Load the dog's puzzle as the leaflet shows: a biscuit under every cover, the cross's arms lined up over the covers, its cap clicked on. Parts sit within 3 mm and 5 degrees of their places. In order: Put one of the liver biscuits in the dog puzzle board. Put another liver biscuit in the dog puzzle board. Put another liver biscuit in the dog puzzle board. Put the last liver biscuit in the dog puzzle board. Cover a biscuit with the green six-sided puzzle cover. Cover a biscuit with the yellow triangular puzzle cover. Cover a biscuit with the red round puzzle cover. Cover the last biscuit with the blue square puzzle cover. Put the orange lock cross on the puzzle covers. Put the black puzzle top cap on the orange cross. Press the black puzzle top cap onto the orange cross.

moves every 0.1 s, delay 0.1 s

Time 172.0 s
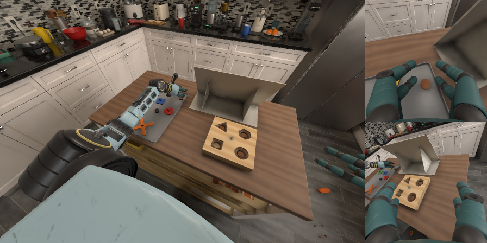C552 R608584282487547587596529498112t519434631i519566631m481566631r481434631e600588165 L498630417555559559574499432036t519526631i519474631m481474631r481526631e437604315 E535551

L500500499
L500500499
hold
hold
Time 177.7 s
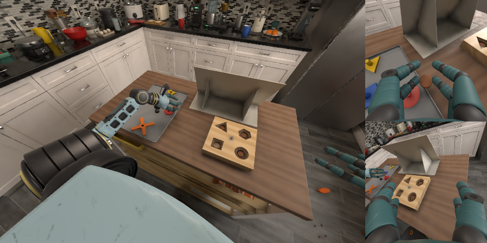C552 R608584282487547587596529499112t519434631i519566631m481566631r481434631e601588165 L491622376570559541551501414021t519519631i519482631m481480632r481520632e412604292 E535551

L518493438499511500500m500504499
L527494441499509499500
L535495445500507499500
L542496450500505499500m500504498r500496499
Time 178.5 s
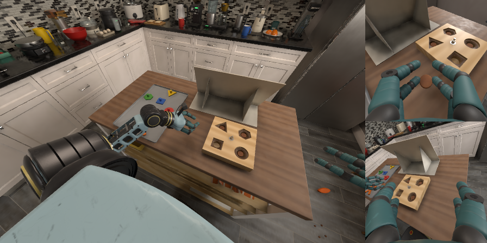C552 R608584282487547587596529498112t519434631i519566631m481566631r481434631e601588166 L515620340575559531538501407021t519519631i519482631m481480631r481520631e412609281 E535551

L558500468500498500500m500505499r500495498
L556501469
L552504471500499499500
L540508477
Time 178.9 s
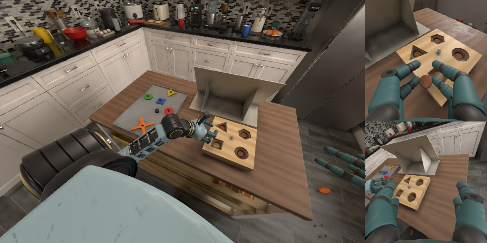C552 R608584282487547587596529498112t519434631i519566631m481566631r481434631e600588166 L535621329574559533540500408021t519519631i519482631m481480631r481519631e428618282 E535551

L526513484
L512513492r500495499
L504509497
Lm500506499
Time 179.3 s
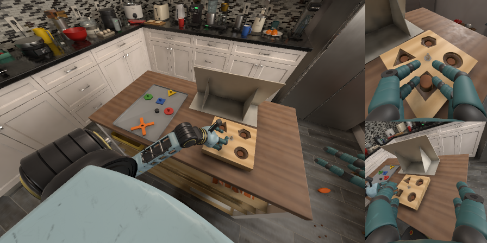C552 R608584282487547587596529499112t519434631i519566631m481566631r481434631e600588166 L544625325574559533540500408021t519519631i519482631m481480631r481519631e438622280 E535551

L499501499
hold
Lr500494499
hold
L498503500500499500500
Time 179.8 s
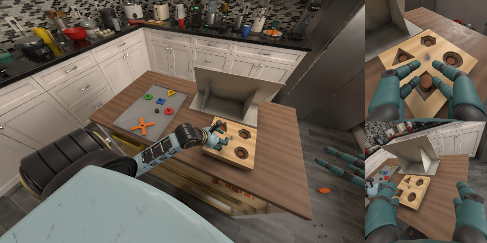C552 R608584282487547587596529499112t519434631i519566631m481566631r481434631e600588166 L544625324574559532540500408021t519519631i519482631m481481631r481520631e438622279 E535551

L498510500r500494498
L498515500
L499515500m500506498
L499511500r500494498
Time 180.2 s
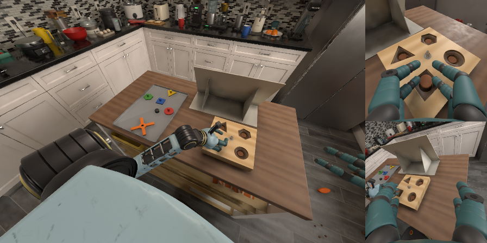C552 R608584282487547587596529499112t519434631i519566631m481566631r481434631e600588166 L544628324574559533541500409021t519519631i519482631m481481631r481519631e437622278 E535551

L499507500
Lm500507498
Lr500493498
hold
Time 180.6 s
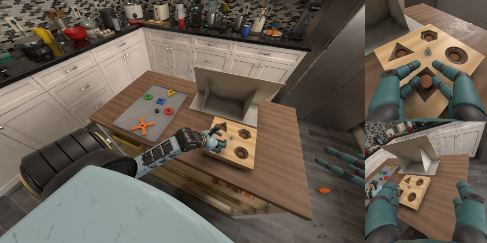C552 R608584282487547587596529499112t519434631i519566631m481566631r481434631e600588166 L544631325574559533541500409021t519519631i519482631m481481631r481519631e436622277 E535551

hold
hold
hold
L498499500
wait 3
Lt500506500i500494500m500501498r500499498
Lt500507500i500492500m500499498r500502498
Lm500498498r500503498
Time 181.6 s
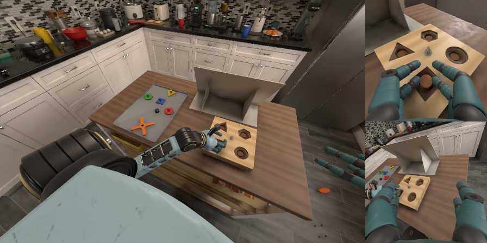C552 R608584282487547587596529499112t519434631i519566631m481566631r481434631e600588166 L544631325574559533541500409023t519520631i519481631m481481631r481519631e436622277 E535551

Lt500503500m500497499r500503499
Lm500496500r500504500
Lm500496501r500504501
Lm500496501
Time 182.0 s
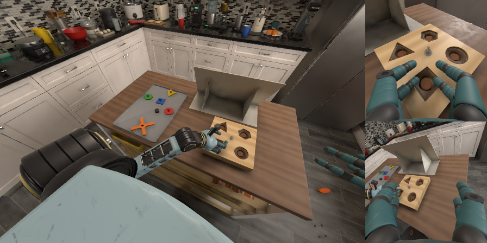C552 R608584282487547587596529499112t519434631i519566631m481566631r481434631e600588166 L544631325574559533541500409035t519526631i519474631m481478630r481523629e436622277 E535551

Lr500502501
Lr500501501
Lm500499501
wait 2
L498487501
L496475504500499500500
L485470516500496500500
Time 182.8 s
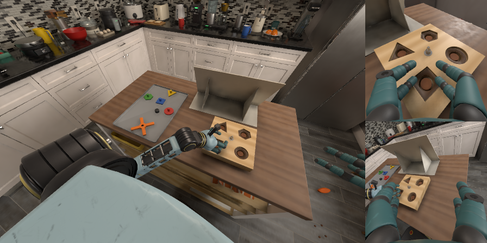C552 R608584282487547587596529499112t519434631i519566631m481566631r481434631e600588166 L544630325574559533541500409036t519526631i519474631m481474631r481526631e436622277 E535551

L473475531500492500500e491495512
L462484543500489500500e482493511
L456492549501487499500e479492508
L454497551501487499500e479492504
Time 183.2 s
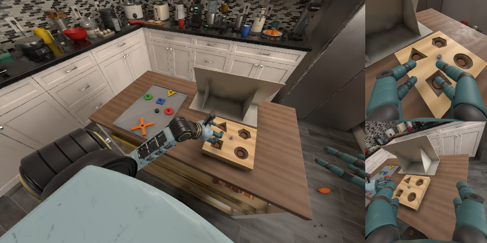C552 R608584282487547587596529499112t519434631i519566631m481566631r481434631e600588166 L536621334571559538548500412036t519526631i519474631m481474631r481526631e434620281 E535551

L454498551501487500500e482492504
L454499551501487500500e485492504
L454499551501486500500e487493505
L453500551501486500500
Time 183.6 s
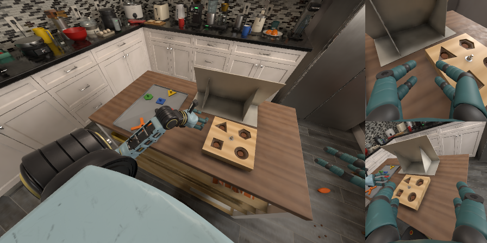C552 R608584282487547587596529499112t519434631i519566631m481566631r481434631e600588166 L521620352565558549560500420036t519526631i519474631m481474631r481526631e428617283 E535551

L452500550500486500500
L451501549500486500500
L450501548501486500500
L450502547501486500500
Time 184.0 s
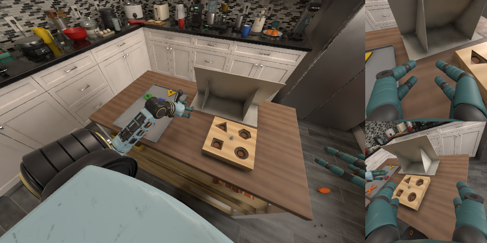C552 R608584282487547587596529499112t519434631i519566631m481566631r481434631e601588166 L504620370557558559572499431036t519526631i519474631m481474631r481526631e424615285 E535551

L449502546501486500500e494494508
L448503545501486500500e494493509
L447503544501486500500
L446504543501486500500
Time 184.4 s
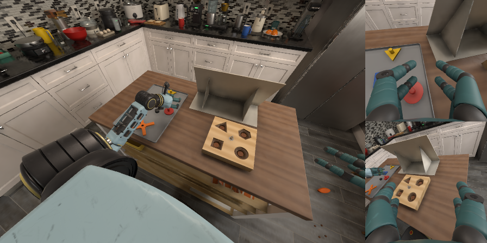C552 R608584282487547587596529499112t519434631i519566631m481566631r481434631e600588165 L486621386547557567582499443036t519526631i519474631m481474631r481526631e421613288 E535551

L446504541501486500500
L445505541501486501500
L445505541501486501500e498492516
L445505541501486501500
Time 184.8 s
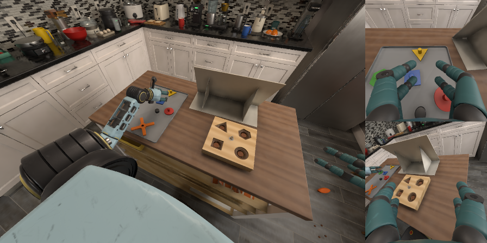C552 R608584282487547587596529499112t519434631i519566631m481566631r481434631e601588165 L467623401536557574590499457036t519526631i519474631m481474631r481526631e421611291 E535551

L446506540500487500500
L449508537500487500500
L454510533501488500500
L467515523501491501500
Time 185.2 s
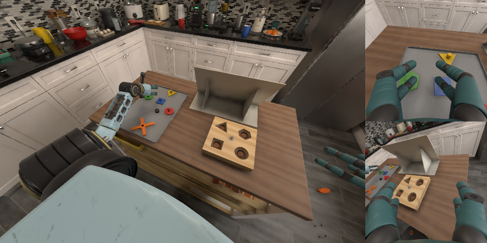C552 R608584282487547587596529499112t519434631i519566631m481566631r481434631e601588165 L448625416524557579596499471036t519526631i519474631m481474631r481526631e421607298 E535551

L480517513
L491513505
L497507500
hold
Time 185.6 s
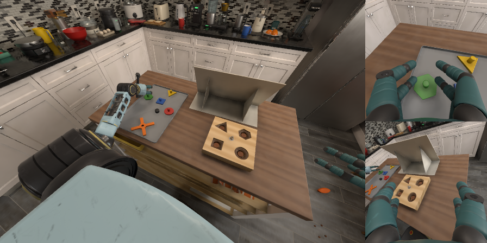C552 R608584282487547587596529499112t519434631i519566631m481566631r481434631e601588165 L439630422518556581598500479036t519526631i519474631m481474631r481526631e422606302 E535551

hold
hold
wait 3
L501499499
hold
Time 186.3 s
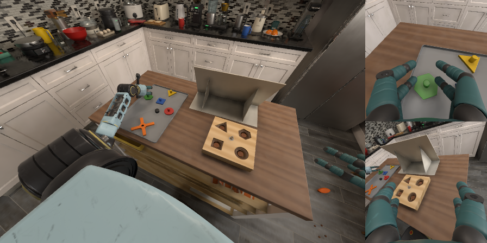C552 R608584282487547587596529499112t519434631i519566631m481566631r481434631e601588165 L439630422517556581598500479036t519526631i519474631m481474631r481526631e422607302 E535551

hold
hold
L499506498
L499513498500499500500
L499517498
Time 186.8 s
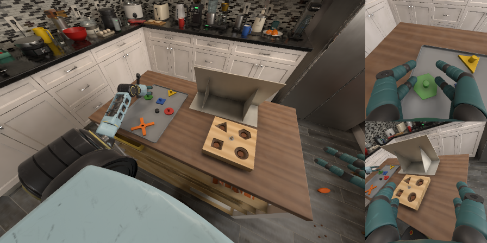C552 R608584282487547587596529499112t519434631i519566631m481566631r481434631e601588165 L439631422517556581598500479036t519526631i519474631m481474631r481526631e423607302 E535551

L500515498
hold
hold
L500500499
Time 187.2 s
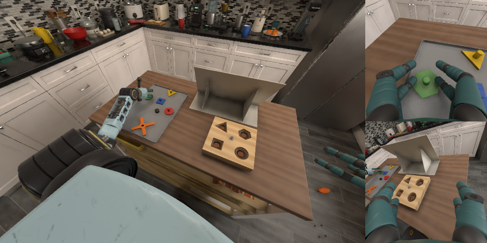C552 R608584282487547587596529499112t519434631i519566631m481566631r481434631e601588165 L439636422517556581598500480036t519526631i519474631m481474631r481526631e424608301 E535551

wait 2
Lm500509501r500492501
hold
Lm500510500r500491500
Lm500509499r500491499
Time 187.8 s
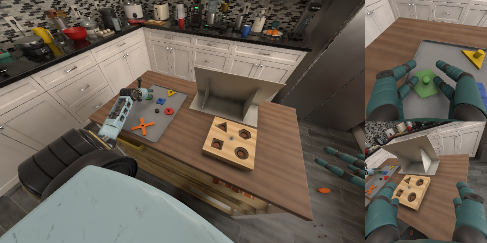C552 R608584282487547587596529499112t519434631i519566631m481566631r481434631e601588165 L439637422517556581598500480036t519526631i519474631m481479632r481521632e424608301 E535551

hold
hold
Lm500504499r500496500
Lm500505498r500494499
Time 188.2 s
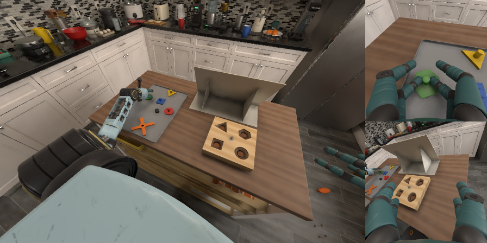C552 R608584282487547587596529499112t519434631i519566631m481566631r481434631e601588165 L439636422517556581598500480036t519526631i519474631m481485632r481515631e424608301 E535551

Lm500507498r500492499
Lm500509497r500490498
Lm500510497r500489497
Lm500512496r500489495
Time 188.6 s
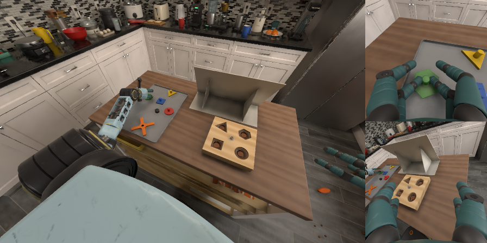C552 R608584282487547587596529499112t519434631i519566631m481566631r481434631e601588165 L439636422517556581598500480036t519526631i519474631m481486632r481514632e424608301 E535551

hold
L500498499
L500487499
L503475497500501499500
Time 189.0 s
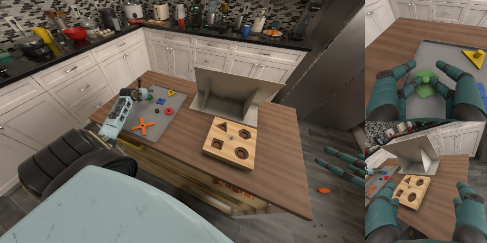C552 R608584282487547587596529499112t519434631i519566631m481566631r481434631e601588165 L439636422517556581598500480036t519526631i519474631m481486632r481513632e424608301 E535551

L515469488500503499500e492498495
L529471477500505500500e493503489
L543479468500507500500e497508483
L550486463500509500500e501511480
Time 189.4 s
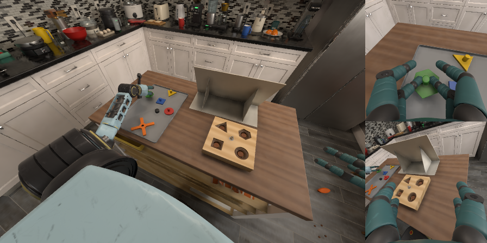C552 R608584282487547587596529499112t519434631i519566631m481566631r481434631e601588165 L444628419519556580597500477036t519526631i519474631m481486632r481513632e422608299 E535551

L554491460500510499500e504512480
L555493460500510499500e505512481
L556494459500510499500e507511483
L556494460500510500500e508510486
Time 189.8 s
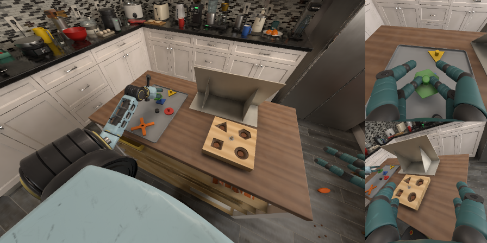C552 R608584282487547587596529499112t519434631i519566631m481566631r481434631e601588165 L462623406527556578594500467036t519526631i519474631m481486632r481513632e423612292 E535551

L556494460500510500500e509509488
L556494460500510500500e511508490
L556494461500510499500e513508492
L557494461500510499500e515508495
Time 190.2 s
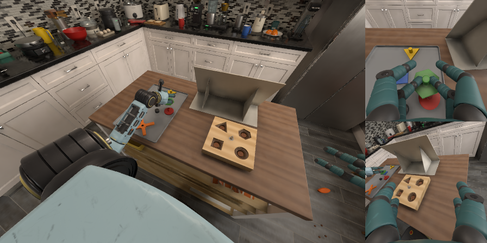C552 R608584282487547587596529499112t519434631i519566631m481566631r481434631e601588165 L481622392535556575590501457036t519526631i519474631m481486632r481513632e426615288 E535551

L558495462500510499500e517508497
L558496463500510499500e519508499
L558497464500510499500e522508501
L558497465500510499500e525507502
